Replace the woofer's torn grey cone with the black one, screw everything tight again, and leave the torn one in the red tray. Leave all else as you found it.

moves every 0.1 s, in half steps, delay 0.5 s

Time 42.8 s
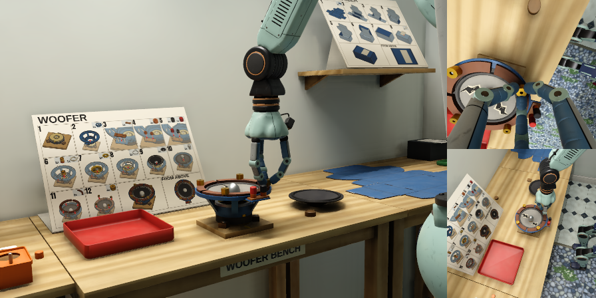C507 R521549500500600500541500409011t500487647i512506646m488507647e563417465

R502492499
R502480499
R509468499500520500500
R524458497500556500500
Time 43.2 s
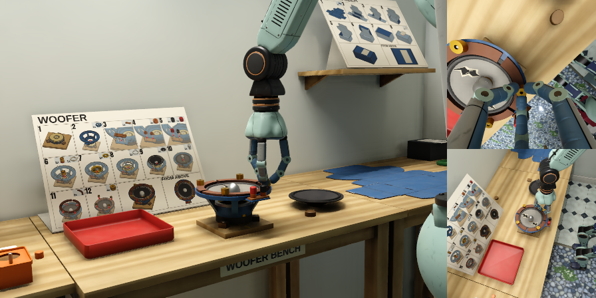C507 R521549500500600500565500424011t500487647i512506646m488507647e563417465

R547460496500584500500t500508496m510493494
R567480494499596498500t500509496i492496496m511492494
R572504495499600498500i491495495m512492493
R570528494500604500500t500510495i490495494m513491492
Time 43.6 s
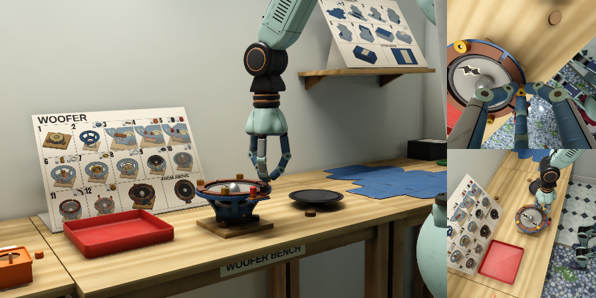C507 R522546500500600500563500423011t500487647i511507646m487507647e565416464

R553548495500604500500
R536566497500604500500i491495495
R519576500500602500500
R509580499500604500500
